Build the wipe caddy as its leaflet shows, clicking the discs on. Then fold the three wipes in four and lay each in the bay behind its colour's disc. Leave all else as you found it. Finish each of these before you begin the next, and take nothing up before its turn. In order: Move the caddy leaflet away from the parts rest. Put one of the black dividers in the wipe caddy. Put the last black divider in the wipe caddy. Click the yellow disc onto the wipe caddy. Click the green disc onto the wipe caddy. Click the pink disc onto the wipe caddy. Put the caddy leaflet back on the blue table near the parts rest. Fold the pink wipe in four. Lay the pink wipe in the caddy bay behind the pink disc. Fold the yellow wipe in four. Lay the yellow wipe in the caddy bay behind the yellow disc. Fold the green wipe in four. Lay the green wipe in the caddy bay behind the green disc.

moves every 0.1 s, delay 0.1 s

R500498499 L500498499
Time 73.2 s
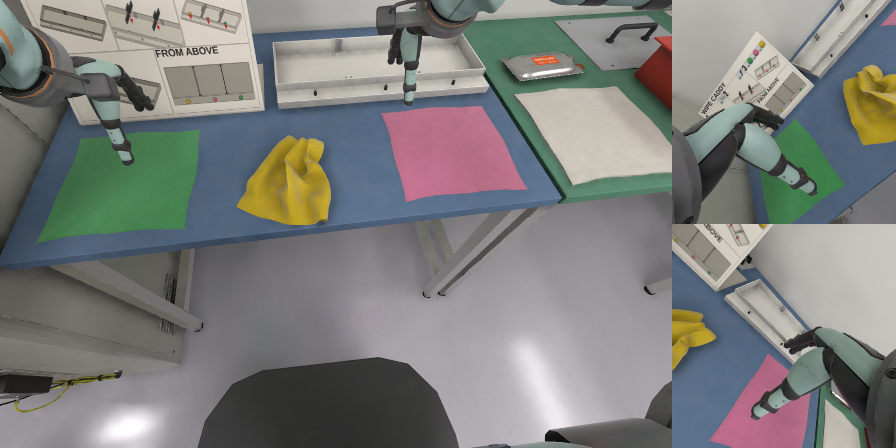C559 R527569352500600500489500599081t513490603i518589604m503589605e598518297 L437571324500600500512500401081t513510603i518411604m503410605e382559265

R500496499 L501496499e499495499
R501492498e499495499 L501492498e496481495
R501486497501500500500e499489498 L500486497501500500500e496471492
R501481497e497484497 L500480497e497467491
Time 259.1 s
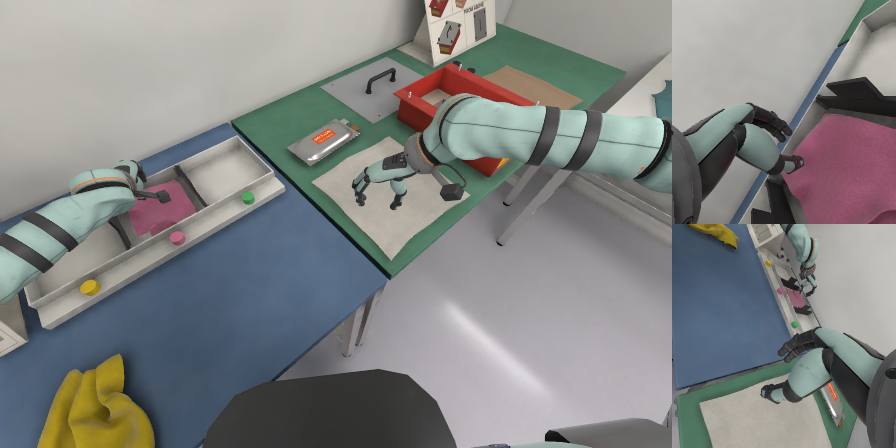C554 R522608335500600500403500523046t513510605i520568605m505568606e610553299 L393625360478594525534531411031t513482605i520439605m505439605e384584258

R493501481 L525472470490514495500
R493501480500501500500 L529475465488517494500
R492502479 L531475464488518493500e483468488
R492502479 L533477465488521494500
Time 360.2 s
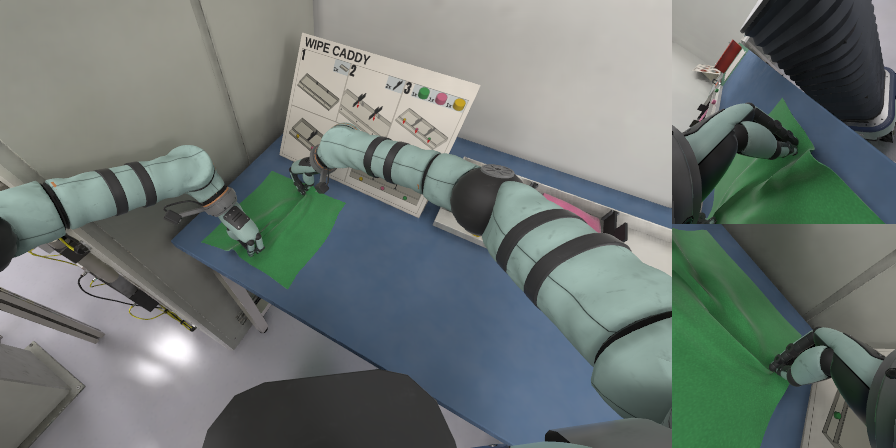C554 R483639372500600500414500551000t512542601i520539605m505550604e554576311 L458638328501600500414501551000t513464605i520459605m506458606e402568287

R501479498t503507497i497493497m500494498 L502479498t502481492i497509496m498509495
R501483498 L501483499t500494498i499502499m500502498
R501489498 L500489499t501494498i500503499m501502498
R501494499 Lt501493497m501502498
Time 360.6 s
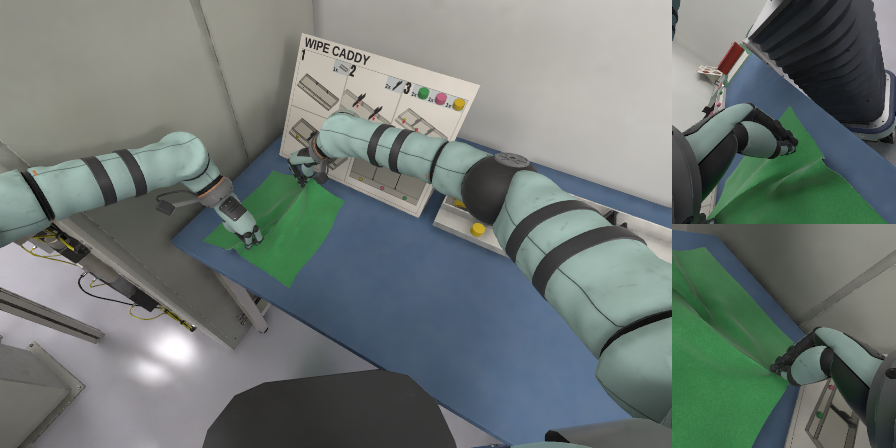C554 R483633372500600501414500551000t511542601i519539605m505550605e557572313 L458633328501600500414501551000t513463605i520458606m505458605e400565286

Lt501491497i499505499m500504498
Lt501493497i498504498
L501498499t501494498m500503499
R501498498 Lt501496498i499502499m500502499
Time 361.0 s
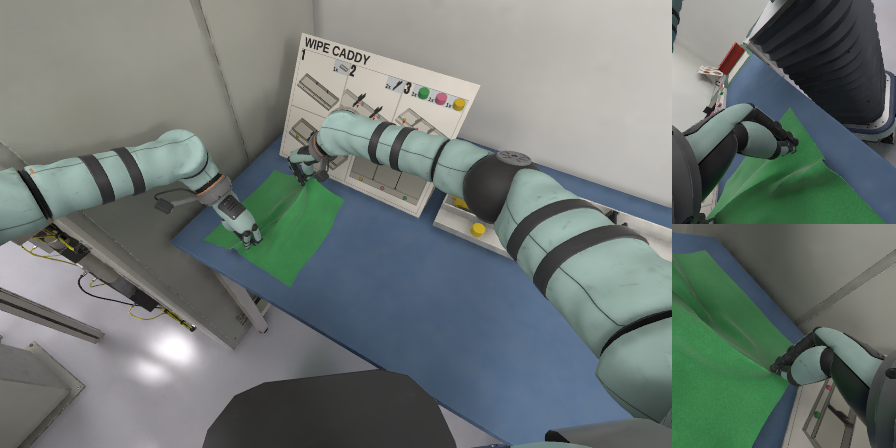C554 R483633372500600500414500551000t511542601i519539605m505550605e557572313 L458632328501600500414501551000t512464605i519460605m505458605e400564286

Lm500502499
hold
Lt501490497i499502499m500504498
Lt502489497i499503499
hold
Lt501494498i500501500m500502499
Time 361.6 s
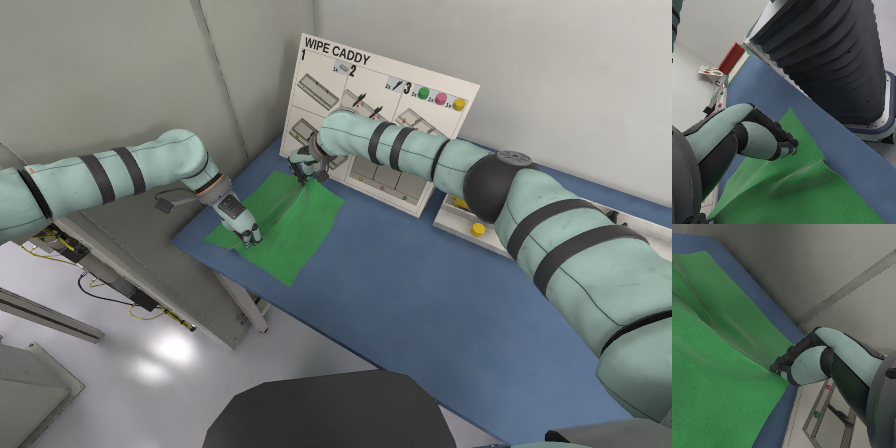C554 R483633372500600500414500551000t511542601i519539605m505550605e557572313 L458632328501600500414501551000t513463605i520459605m506458605e400564286

Lt501497499i500500499m500501499
hold
Lt500496499m499502499
Lt501495498
Lt501494498i499501500m499503499
hold
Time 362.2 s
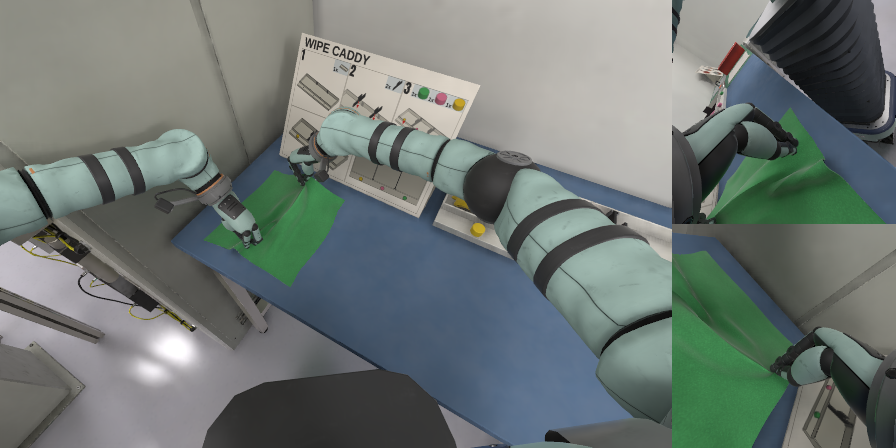C554 R483633372500600500414500551000t511542601i519539605m505550605e557572313 L458632328501600500414501551000t512464605i520459605m505458605e400564286

Lt501492497i499502499m500503498
Lm500503498
Lt501491497i499504498m500504498
Lt502487495i498506498m499506497
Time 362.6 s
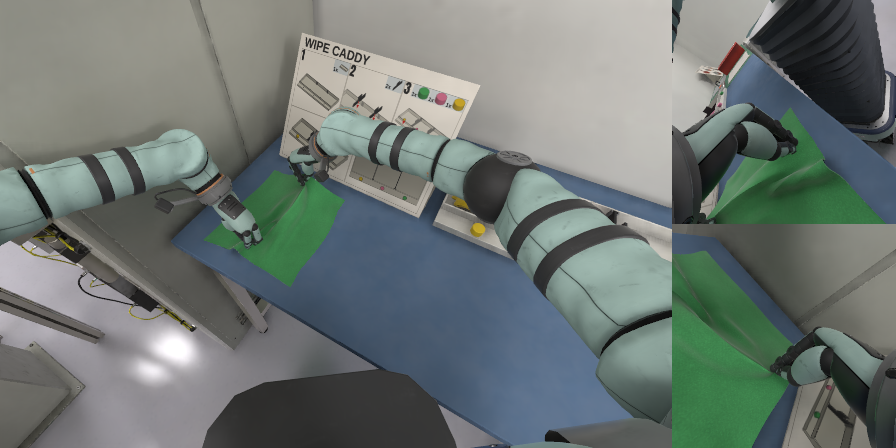C554 R483633372500600500414500551000t511542601i519539605m505550605e557572313 L458632328501600500414501551000t512463604i520458605m505458605e400564286

Lt502486495
Lt501488496
Lt501493497i499505498m500504498
Lt501495498i500504499m501503499
Lt501495498i500503499
hold
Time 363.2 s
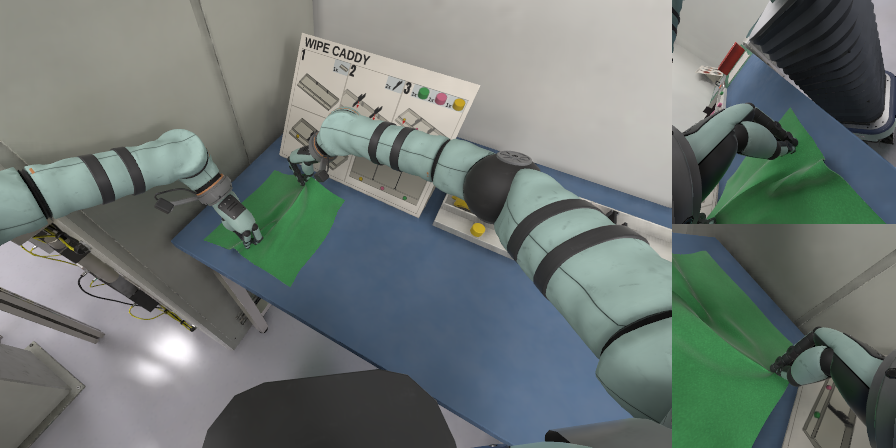C554 R483633372500600500414500551000t511542601i519539605m505550605e557572313 L458632328501600500414501551000t512463604i520459605m505458606e400564286

Lt501495498i499502499m500503498
hold
hold
Lt501489496i498505498m499505497
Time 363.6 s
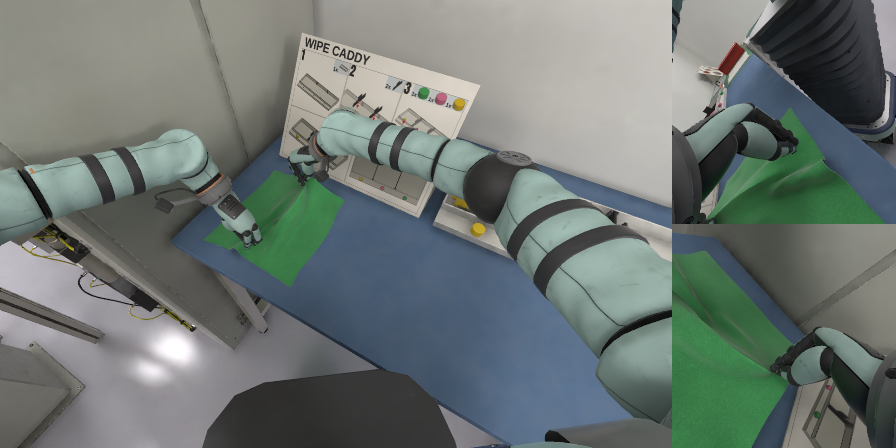C554 R483633372500600500414500551000t511542601i519539605m505550605e557572313 L458632328501600500414501551000t513463604i520458605m505458605e400564286

Lt501487495i498507498m499506497
Lt501486495
Lt501490496i498506497
Lt501495498i498503499m500503499
Lt501498499i499501500m501502499
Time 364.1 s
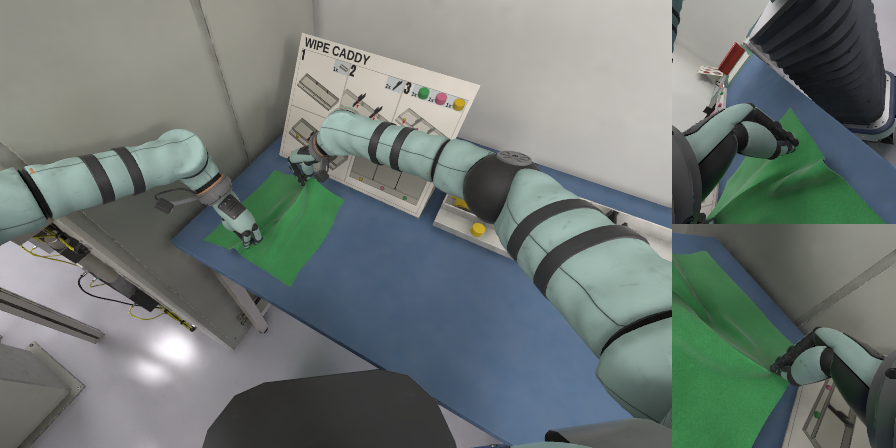C554 R483633372500600500414500551000t511542601i519539605m505550605e557572313 L458632328501600500414501551000t512462604i520460605m505459605e400564286

Lt501495499
Lt501494498i499502499m500503498
Lt501494498i499502499
Lt500497499i500501499m500502499
Lt501495498i500501499m500502499
hold
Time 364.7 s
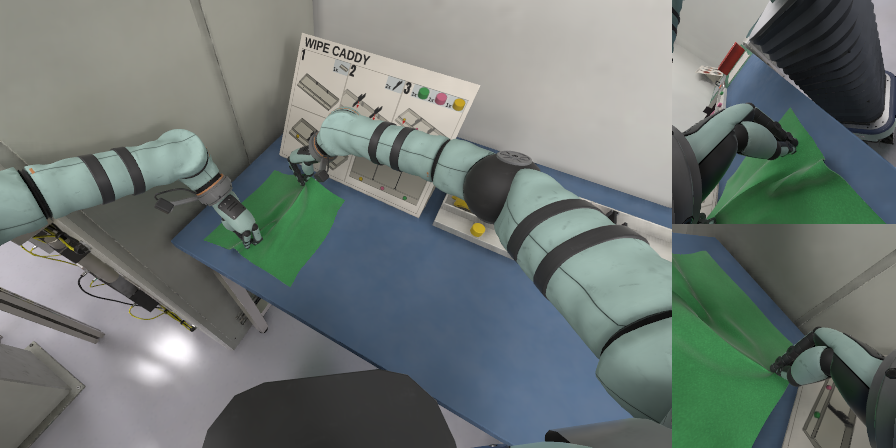C554 R483633372500600500414500551000t511542601i519539605m505550605e557572313 L458632328501600500414501551000t512463604i520460605m505458605e400564286

Lt501495499
Lt501493498i499502500m500503499
Lt501494498
Lt501496499i499500500m500502499
Lt500496498i499502499
Lt500495498i499503499m499503498
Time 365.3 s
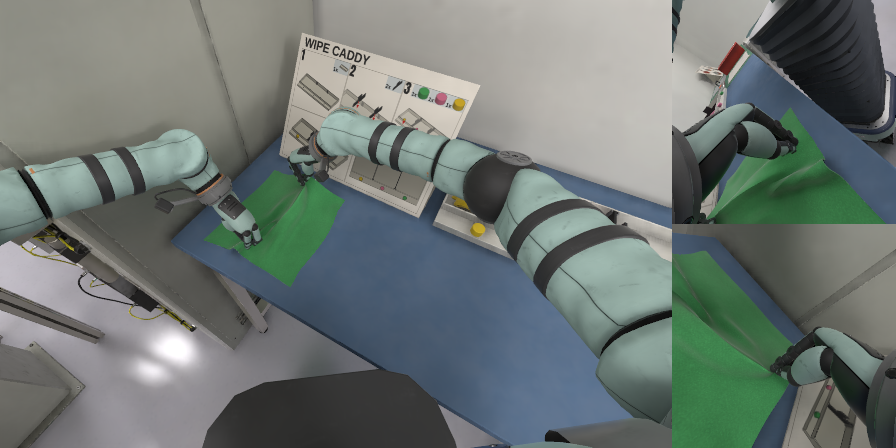C554 R483633372500600500414500551000t511542601i519539605m505550605e557572313 L458632328501600500414501551000t513462604i520458606m505458605e400564286

hold
Lt501491497i499505498m499505498
hold
Lm500504498
Lt501494498i498504499
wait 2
Lt500495498i499504498m500503498
Lt500496499i499504499m500502499
Lt500495498m500503499
Lt501492497i499504498m499504498
Lt500495498i499504499m499503499
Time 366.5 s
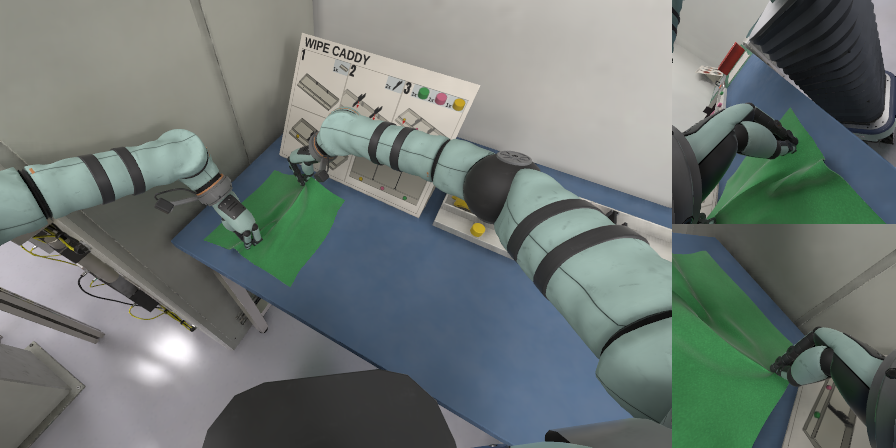C554 R483633372500600500414500551000t511542601i519539605m505550605e557572313 L458632328501600500414501551000t513462604i521458606m505458606e400564286

Lm499503498
Lt501492497i498505498m500504497
Lt501494498i498504498m500504498
Lt501493497i498504498
Lt501491497i498505498m499504498
Lt501490496i498506498m499505497
Lt501489496i498507498
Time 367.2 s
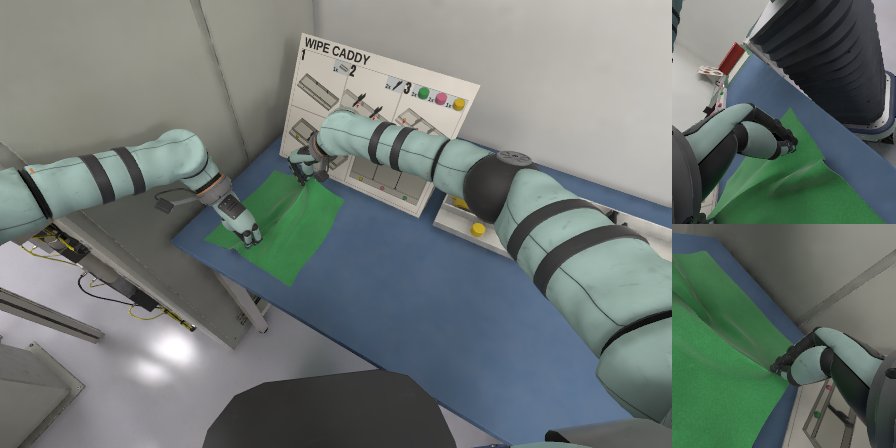C554 R483633372500600500414500551000t511542601i519539605m505550605e557572313 L458632328501600500414501551000t513461604i520457606m505459605e400564286

Lt501492497i499506498
Lt501493497m500504498
Lt501496499i499504499m501502499
hold
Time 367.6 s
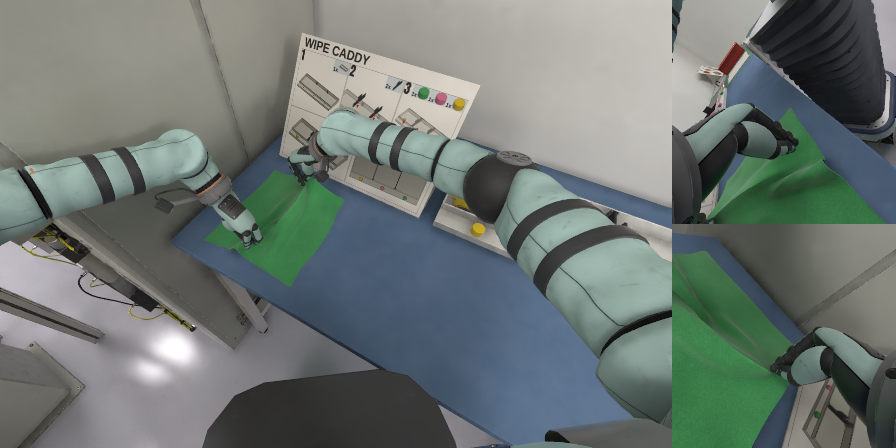C554 R483633372500600500414500551000t511542601i519539605m505550605e557572313 L458632328501600500414501551000t512461604i520459605m505459605e400564286

Lt501496498i499502499
Lt500496498i499502499m500502499
Li499503499
Lt501490497i498506498m499505498
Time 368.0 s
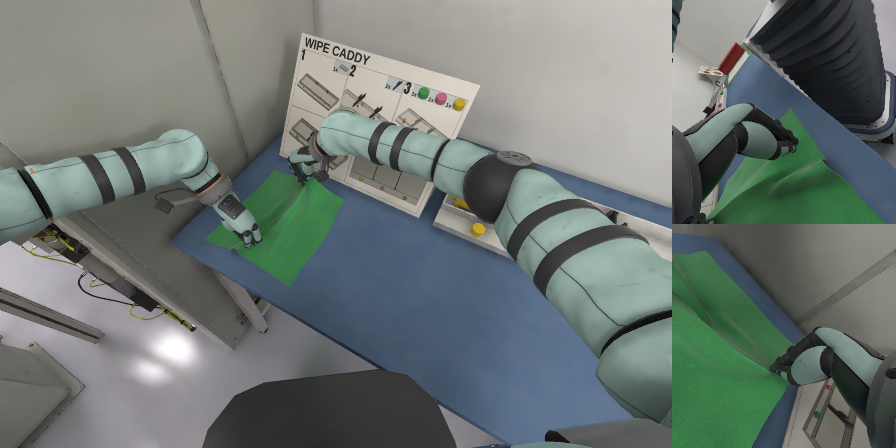C554 R483633372500600500414500551000t511542601i519539605m505550605e557572313 L458632328501600500414501551000t513462604i521457606m505458605e400564286

Lt501488495m499506497
Lt500492497i498505498m500504498
Lt500498499i499502499m500501499
hold
Lt500497499i499502499
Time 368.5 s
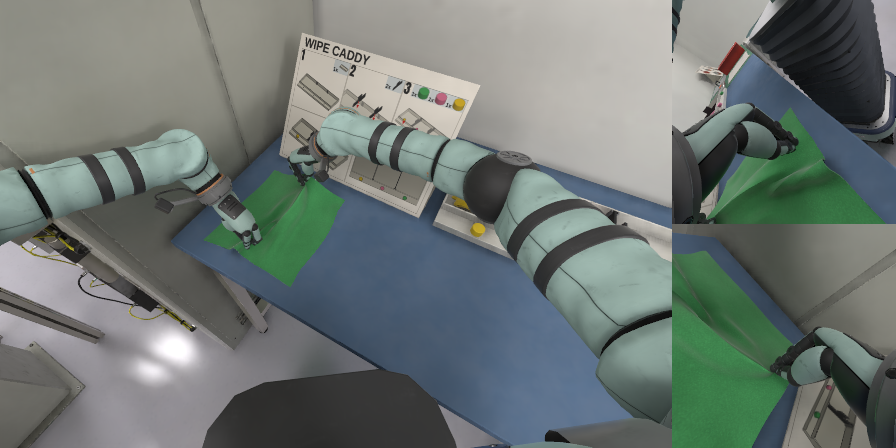C554 R483633372500600500414500551000t511542601i519539605m505550605e557572313 L458632328501600500414501551000t513462604i520459605m505459605e400564286

Lt501494498i499503499m500503499
Lt501493498
hold
Lt500496499i499501500m500502499
Lt500498499m500501499
Lt500499499
Lt500497499
Lt500493497i499504498m499503498
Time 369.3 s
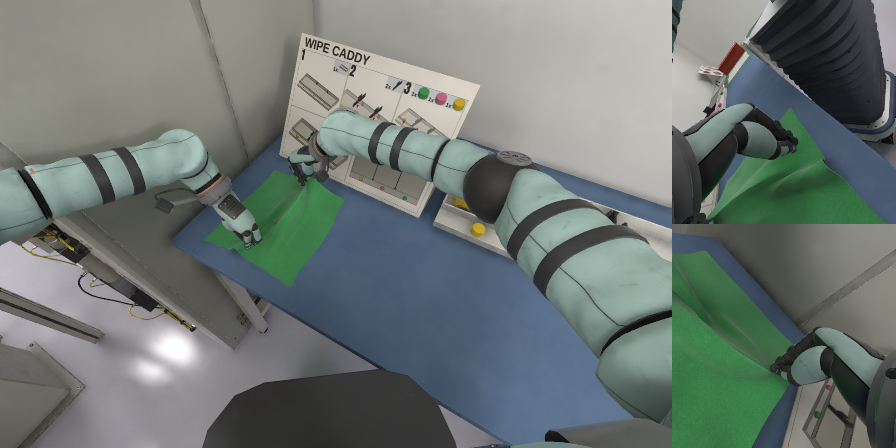C554 R483633372500600500414500551000t511542601i519539605m505550605e557572313 L458632328501600500414501551000t513462604i520458606m506459605e400564286

Lt501491497i499505498m499504498
Lt501491497
Lt501488495i498507497m500506497
Lt501490496m500505497
Lt501493497i498505498m500504498
hold
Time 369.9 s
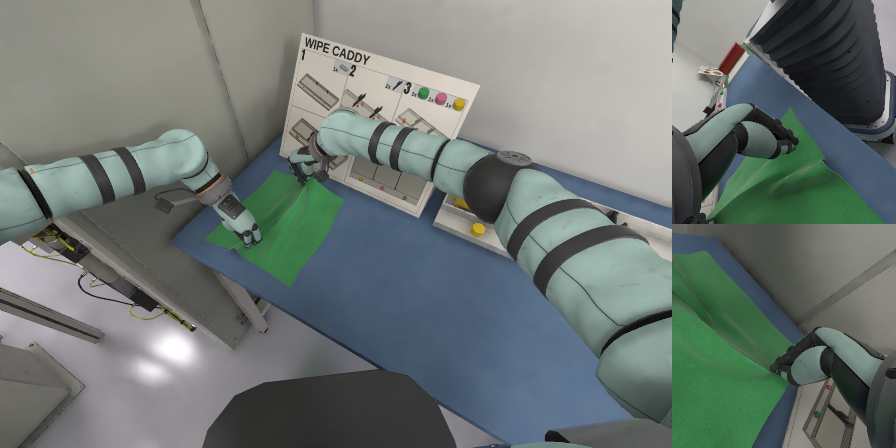C554 R483633372500600500414500551000t511542601i519539605m505550605e557572313 L458632328501600500414501551000t513460604i521457606m505459605e400564286

hold
Lt500492497i497506498
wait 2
Lt500496498i499505498m500502499
Lt500497499i499504498
hold
Lt500492497i498506498m499504498
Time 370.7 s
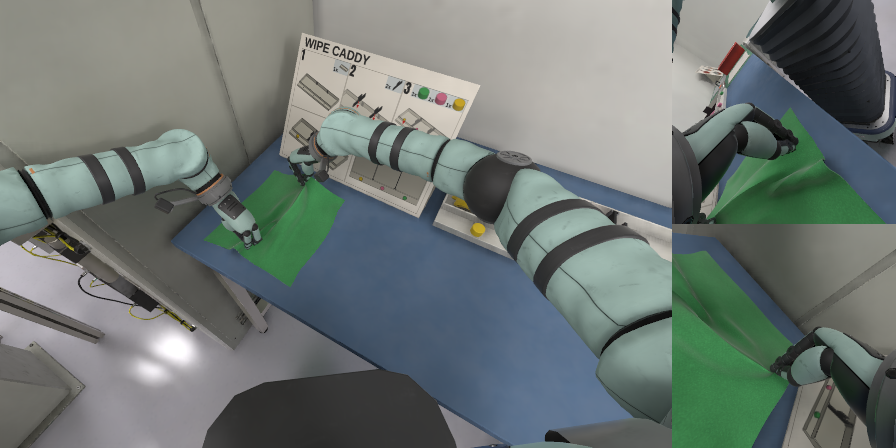C554 R483633372500600500414500551000t511542601i519539605m505550605e557572313 L458632328501600500414501551000t513461604i521457605m505459605e400564286

Lt500491497
Lt500492497i498506498
Lt500497499i498504499m500501499
Lt500499499i499502499
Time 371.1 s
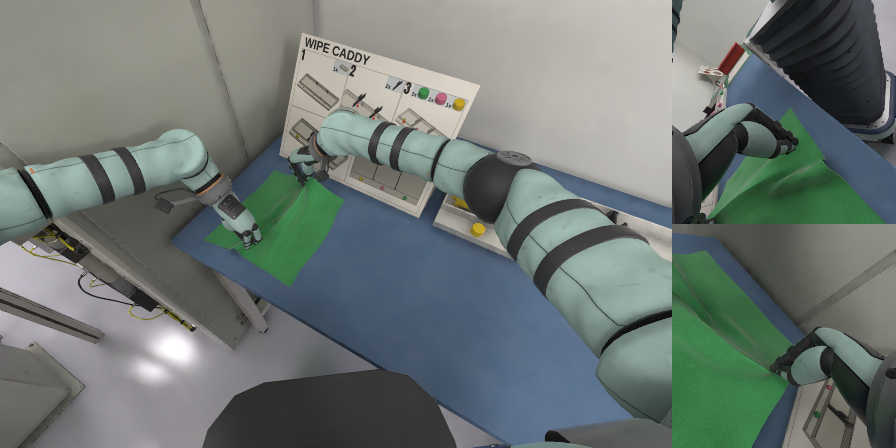C554 R483633372500600500414500551000t511542601i519539605m505550605e557572313 L458632328501600500414501551000t513461604i520458606m505460605e400564286

Lt500498499i499502499
L501499500501500501500t500499499i499502499m501500500
L501499501502498504500t500509501i500493501m501491501
L500499502504498506500t500518502i502481502m501481502
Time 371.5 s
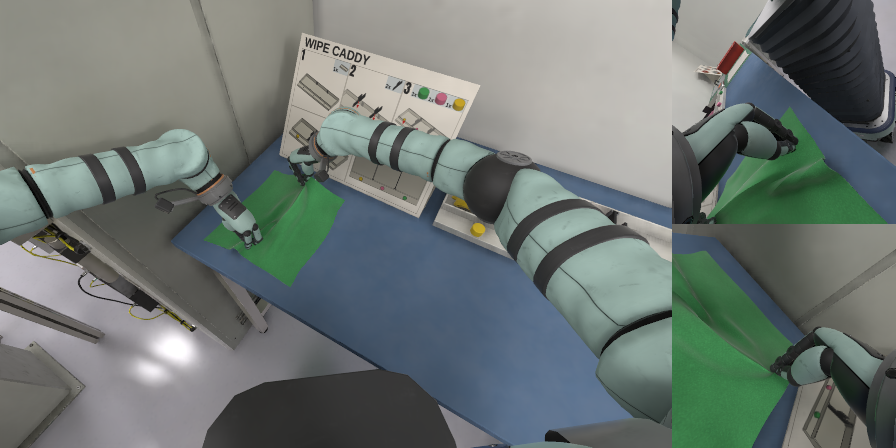C554 R483633372500600500414500551000t511542601i519539605m505550605e557572313 L458633328498600501413498550000t513462604i521456606m505458605e400564287

L500500502505499508500t499527501i501479500m501472502
L500501502504499508500t499523500i500482499m500480500
L500501503504500508500i498489498
L500502503504500508500
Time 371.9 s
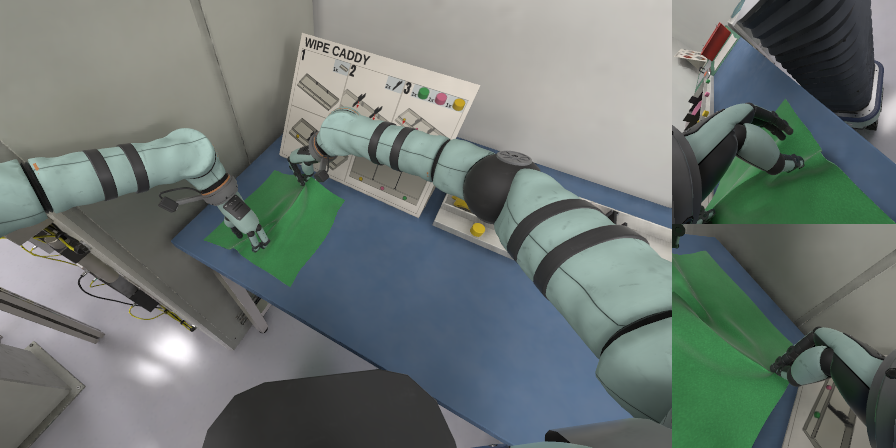C554 R483633372500600500414500551000t511542601i519539605m505550605e557572313 L457634330486599507414484549041t512487605i521435606m506433606e401561288

L500503503504500507500
L501503502504500505500e506496505
L501504500503500504500
L500505499502500504500
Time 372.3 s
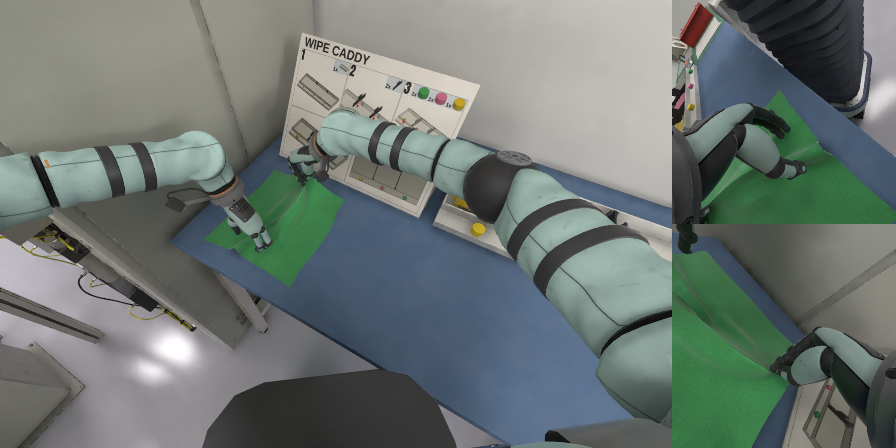C554 R483632372500600500414500551000t511542601i519539605m505550605e557572313 L456636332477596513416474547045t512490604i520432605m506432605e403560290

L500505499
L501505499
L501506499
L500505499
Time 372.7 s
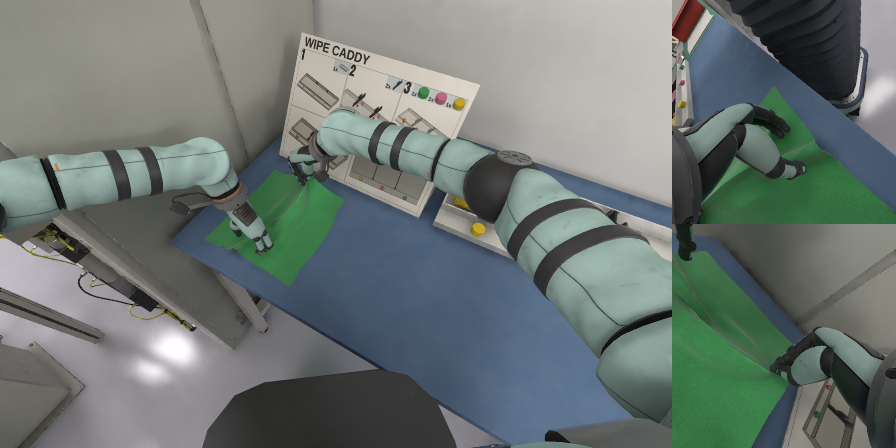C554 R483632372500600500414500551000t511542601i519539605m505550605e557572313 L456639332476596513416473547045t512490604i520432605m506432605e404561290

L500503498
L501502498
L503501498499500498500
L505500497498500496500
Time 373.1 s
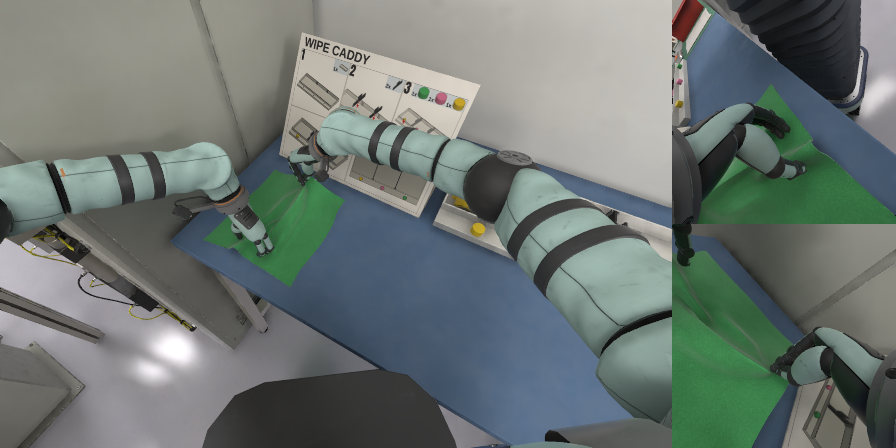C554 R483632372500600500414500551000t511542601i519539605m505550605e557572313 L457641331477597512416474547045t512490604i520433605m506432605e404563290

L506500496497500494500
L506501496496500492500i500499500
L505501496495500491500
L504501496495500490500m500499500
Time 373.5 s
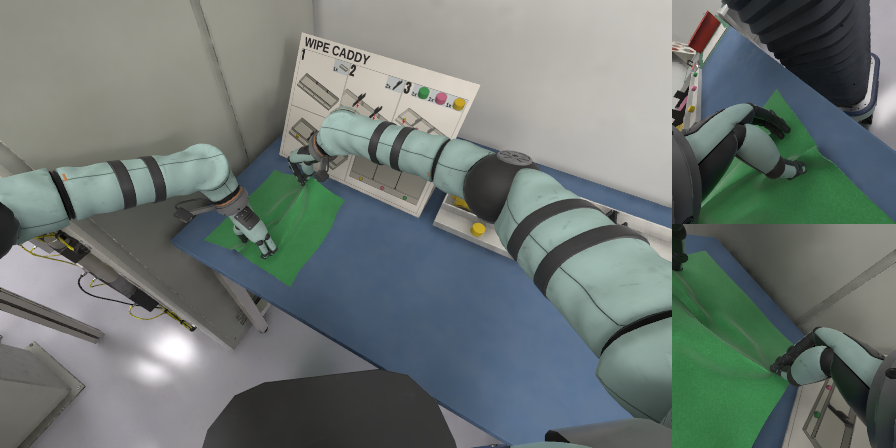C554 R483632372500600500414500551000t511542601i519539605m505550605e557572313 L460642330490599505413489549044t512490604i520433605m506433605e404566289

L502502497494500490500
L501501499495500491500
L501500499
hold
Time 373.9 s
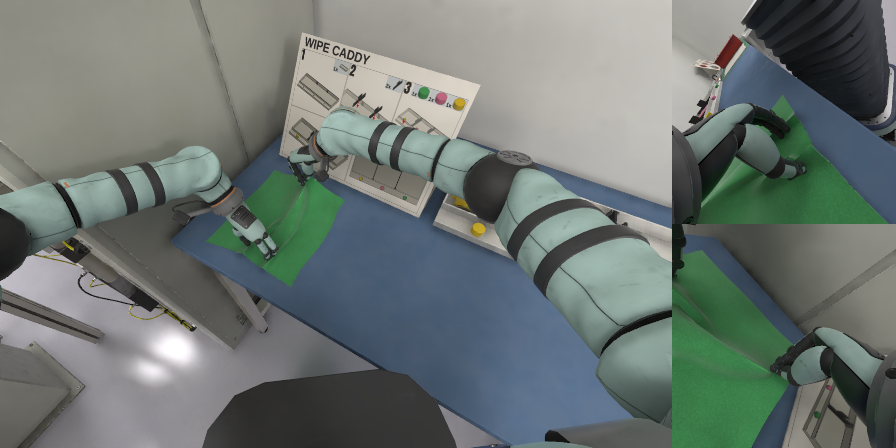C554 R483632372500600500414500551000t511542601i519539605m505550605e557572313 L460642329501600500413500549045t512490604i520433605m506433605e404571288

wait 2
L501500499t501499500i501499500m499499500
L501501499
L501502499m499498500
Li500498500
L500503499i500498501m500498501
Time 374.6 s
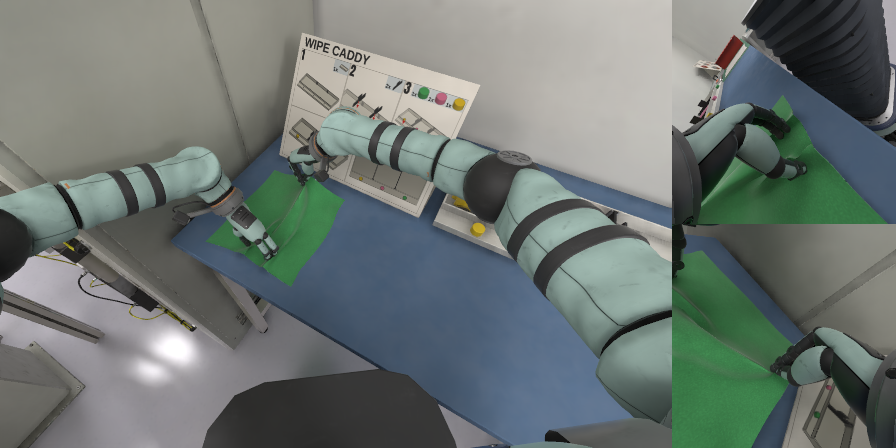C554 R483632372500600500414500551000t511542601i519539605m505550605e557572313 L460643330500600500413500549045t513490604i520433605m505432605e404571288

hold
Li500498501
hold
L501503498t500495500i500504500m500504500
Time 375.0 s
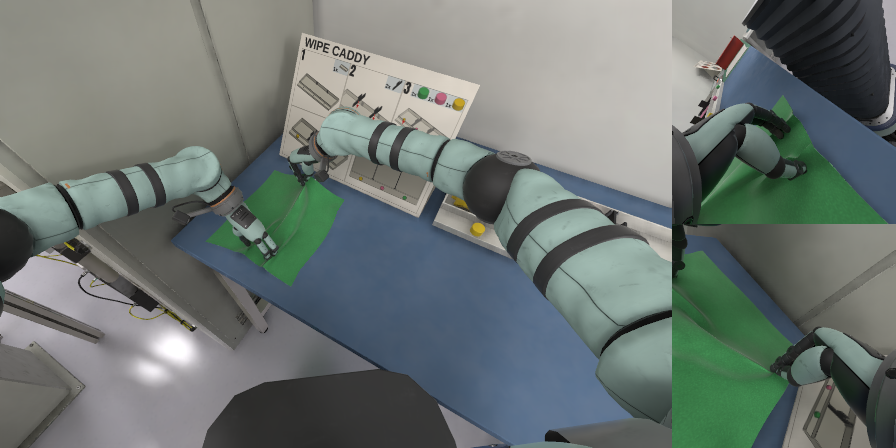C554 R483632372500600500414500551000t511542601i519539605m505550605e556572313 L460643330501600500413501549045t513490604i520433606m505432605e404571288

L501502498500500501500t500489500i500510500m500510500
Lt500488500i500512500m500512500
Lt500488500i500513500m500512500
Lt500488500i500500499m500511500
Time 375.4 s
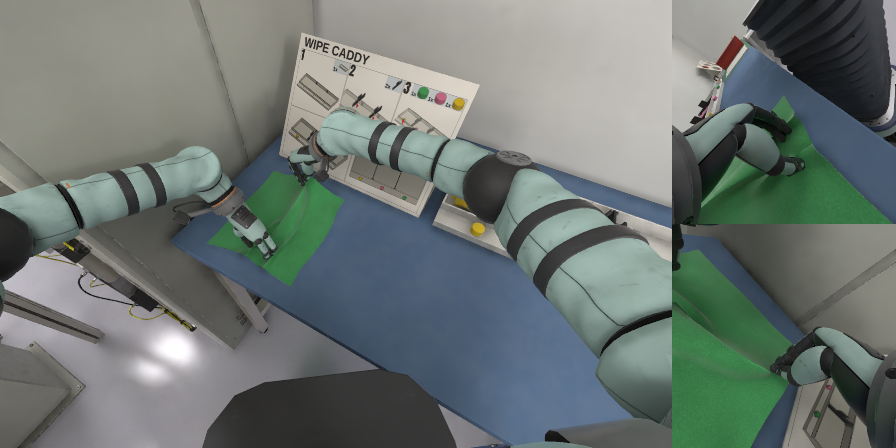C554 R483632372500600500414500551000t511542601i519539605m505550605e556572313 L461642330501600499413501549026t512480605i520437607m505444605e404571288

L498502500t500490500m500505500
Lt500496500m500505500
Lt500494499m500502499
Lt501491497i499506499m500506497
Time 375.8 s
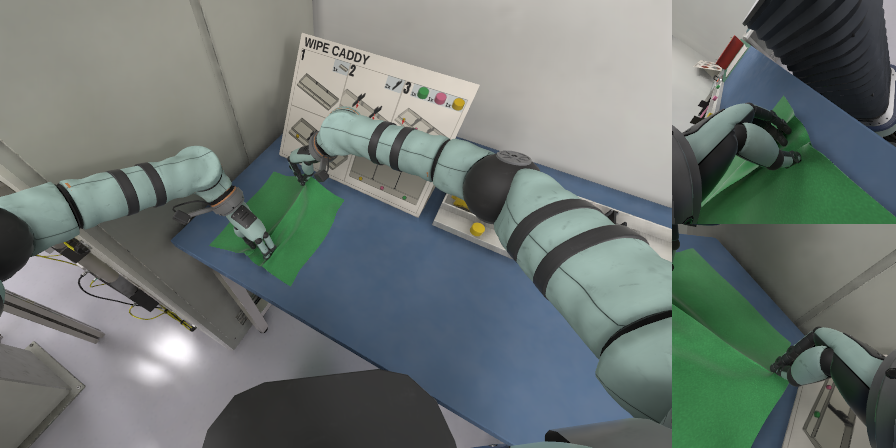C554 R483632372500600500414500551000t511542601i519539605m505550605e556572313 L461642330501600500413501549022t512475605i520436605m505446606e405571288

Lt502480493i499511498m499511495
Lt504471487i498516497m499515493
hold
Lt502484492i499510498m500509497
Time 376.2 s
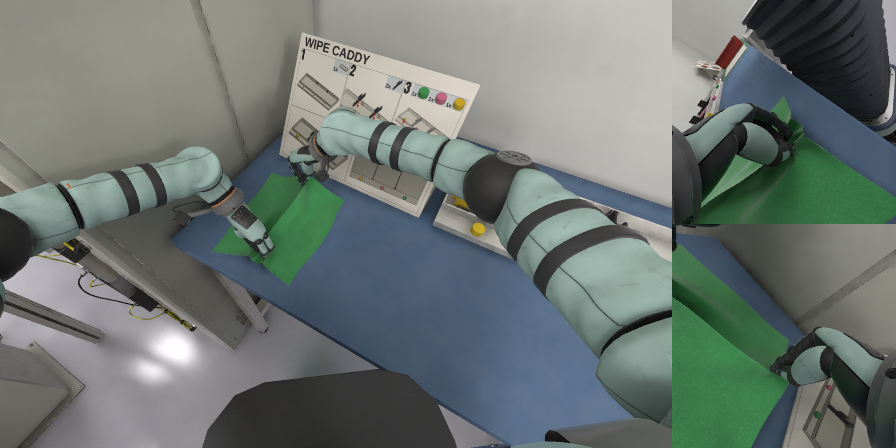C554 R483632372500600500414500551000t511542601i518539604m505550605e556572313 L460643330500600500413500549000t515458599i519447604m505454602e405571288

L499501499m500509496
Li500508498m500510496
Lt500488494
L499502499t500490495i499507498m499509496
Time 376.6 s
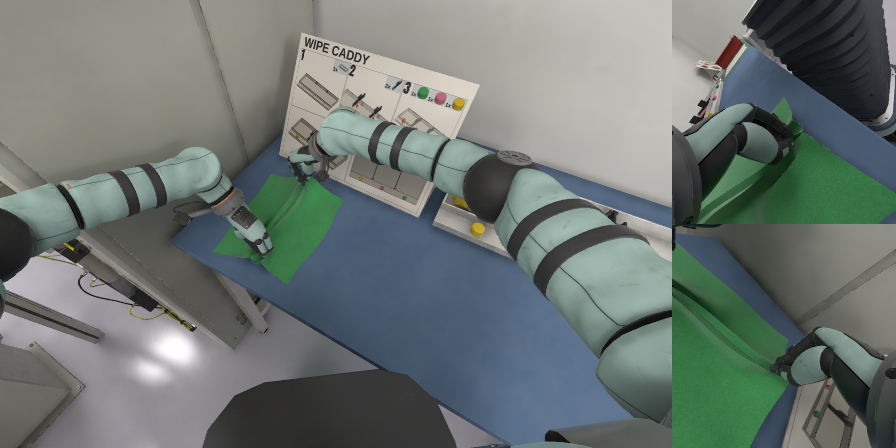C554 R483632372500600500414500551000t511542601i518539604m505550605e556572313 L460643330501600500413501549000t516458600i520447604m507455603e404571288

Lt499492496i499506498m498508497
Lt499494498i499504499m498507498
Lt499496499i500503499m499505498
Lt499497499
L499501499m500505498
L499500498
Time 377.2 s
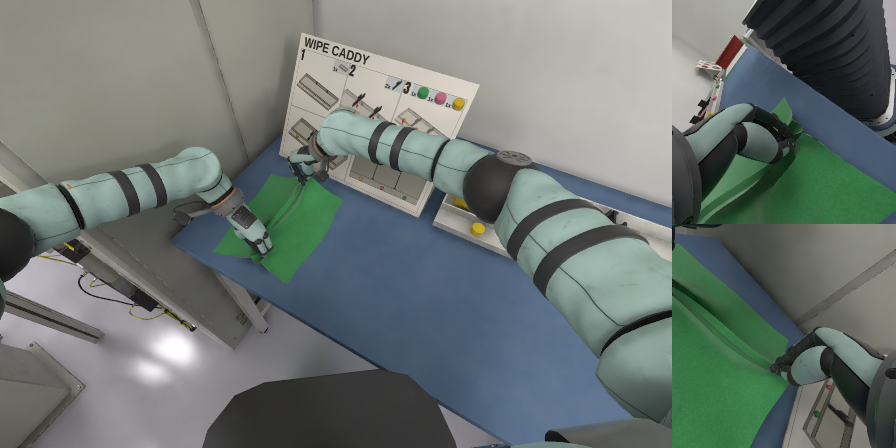C554 R483632372500600500414500551000t511542601i518539604m505550605e556572313 L460643330500600500413501549000t516459600i519447604m505456604e404571288

L499499498i500503500
L499498499
hold
L500497499t498496499i499503499
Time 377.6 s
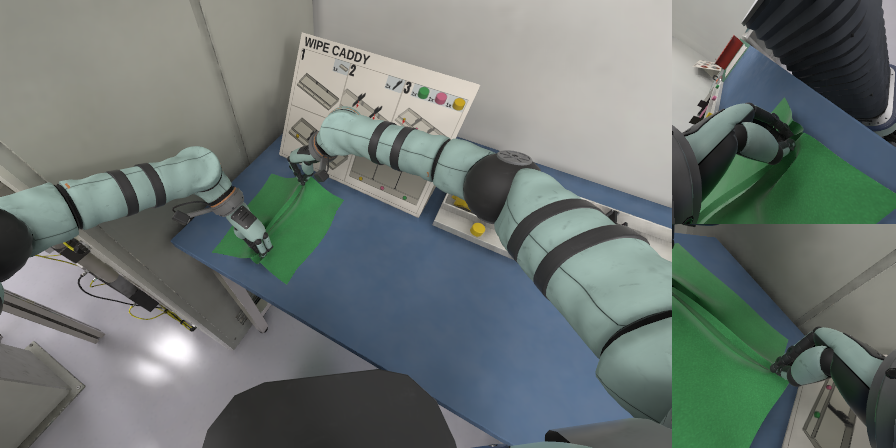C554 R483632372500600500414500551000t511542601i518539604m505550605e557572313 L460643329500600500413500549000t516459601i520447604m505456604e404571288

L500492499
L500487499i499503499
L501481498t498495498i500504499
L501479498m499506497
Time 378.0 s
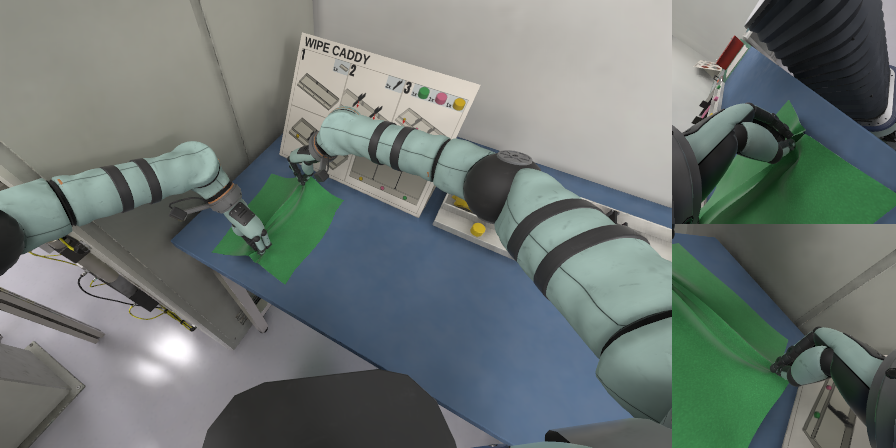C554 R483632372500600500414500551000t511542601i518539604m505550605e557572312 L460638329500600500413500549000t516459601i519447604m505456604e403568287

L501483499
L501489499
hold
hold
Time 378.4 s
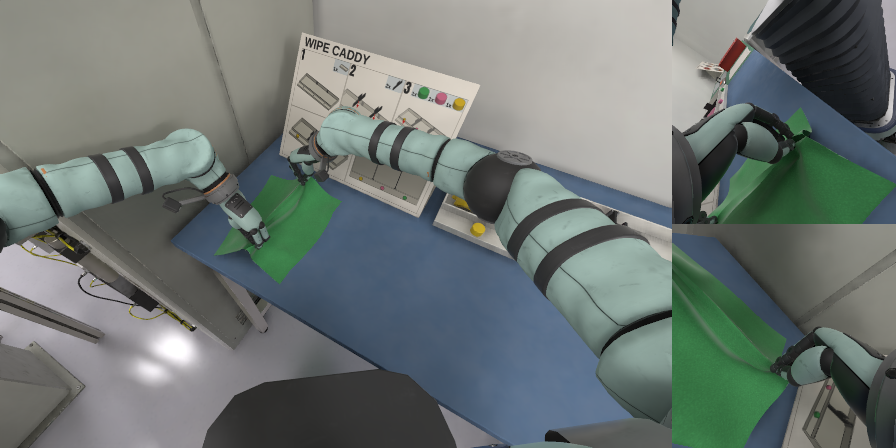C554 R483632372500600500414500551000t511542601i518539604m505550605e557572313 L460633329500600500413500549000t516459601i520448604m505456604e402565287

hold
hold
R502485497 L502485498
R503471496 L503471497
R504461495500499500500 L503462495e495477501
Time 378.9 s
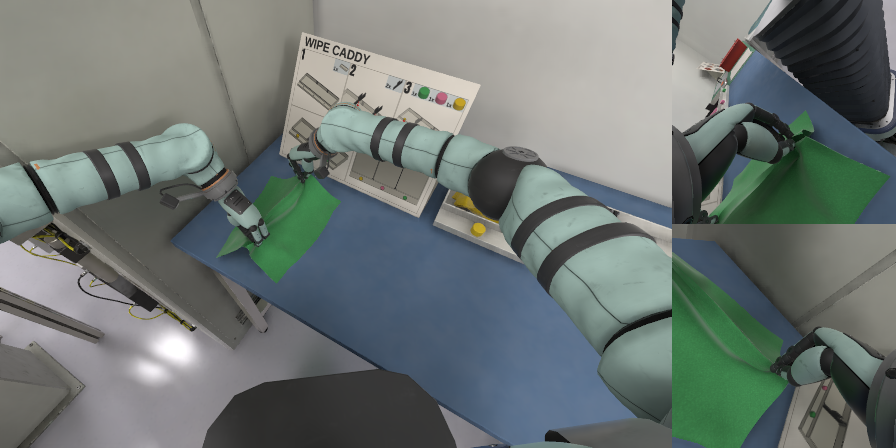C554 R484626371500600501414500551000t511542601i518539604m505550605e560569313 L461627329500600500413500549000t516459601i520448604m505456604e400562287

R505457494 L504457495e495473501
R508457492500499500500 L508456493
R512463489 L512462491
R519479486e523487500 L518480488
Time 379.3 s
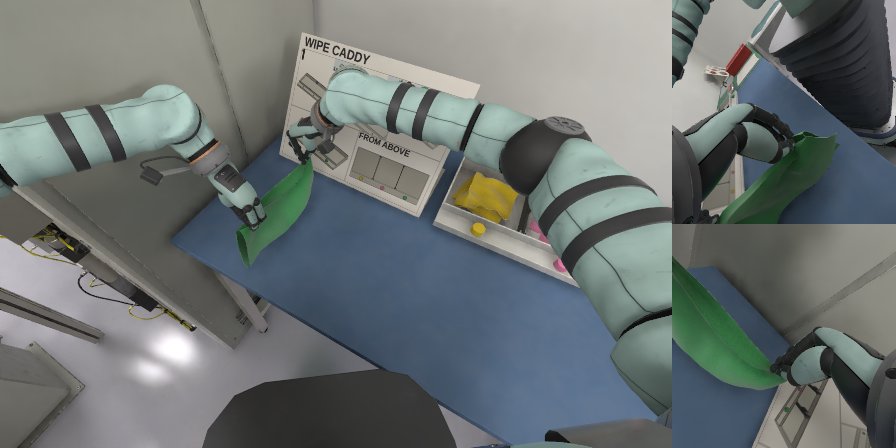C554 R487609368500600501413500550000t511542601i518539604m505550605e568560315 L464609326500600500413500549000t516459601i520448604m505456604e398551287

R524497484e528495496 L524498485
R526507483 L526507484
R526510483 L526509483500500500500
R525510483 L525510483
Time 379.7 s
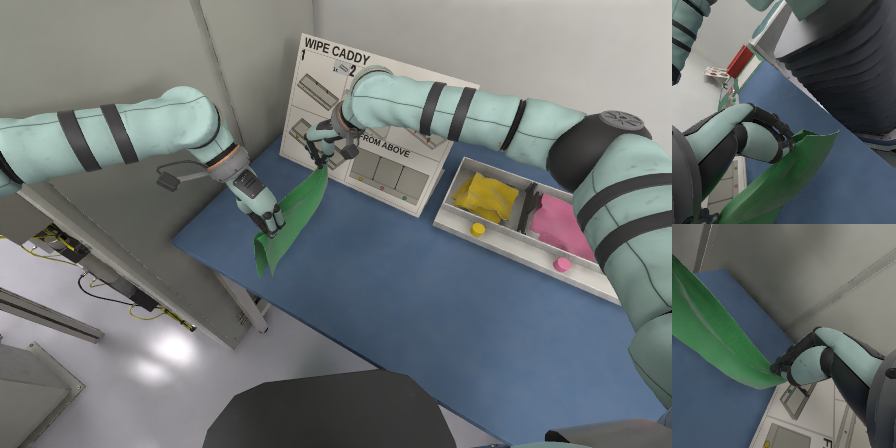C554 R498611361500600501413500550000t511542601i518539604m505550605e581559313 L475611320500600500413500549000t516459601i520448604m505456604e401552289

R525511483500499501500 L525511484501500501500
R524513484500499502500 L524513485501500502500
R523516486501500503500 L523515485502500503500
R523518486502500504500 L522517485503500504500
